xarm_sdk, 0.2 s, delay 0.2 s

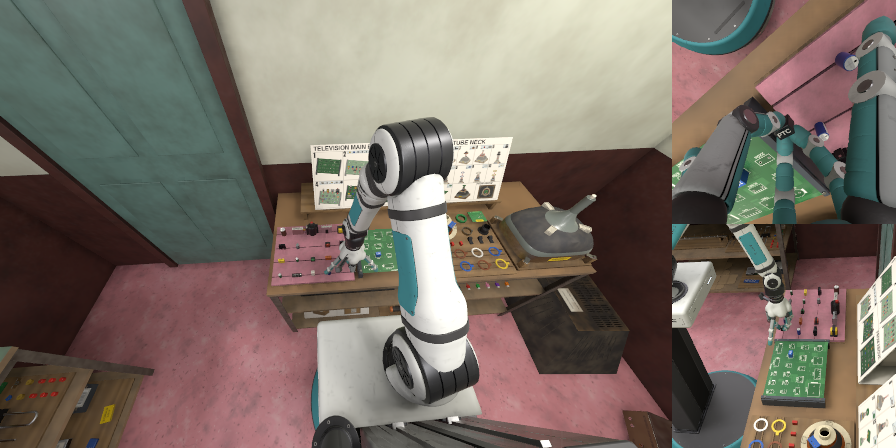R 441 88 77, 0 0 -100, 100 -2 0, 9, tips 0 -12 146, 100 -32 140, 7 11 145, -6 11 146, -99 -32 141. Base. Camera 16 183 909, 61 -5 -79, -8 -100 0
arm.set_servo_cartesian([441.0, 87.6, 77.3, 179.9, -0.1, 89.1])
arm.set_gripper_position(49)
arm.move_thumb(0.0, -11.9, 145.6)
arm.move_index(100.5, -32.4, 139.7)
arm.move_middle(6.9, 11.1, 145.4)
arm.move_ring(-6.5, 10.8, 146.2)
arm.move_little(-98.5, -32.2, 140.5)
base.move(0.0, 0.0, 0.0)

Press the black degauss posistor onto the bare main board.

arm.set_servo_cartesian([466.9, -1.3, 93.3, 180.0, -0.2, 89.5])
arm.set_gripper_position(0)
arm.move_thumb(0.0, 11.5, 129.3)
arm.move_index(100.5, -32.3, 139.8)
arm.move_middle(-3.1, -5.8, 132.4)
arm.move_ring(4.6, -9.1, 131.2)
arm.move_little(-92.5, -30.1, 143.3)
base.move(0.0, -0.1, 0.0)
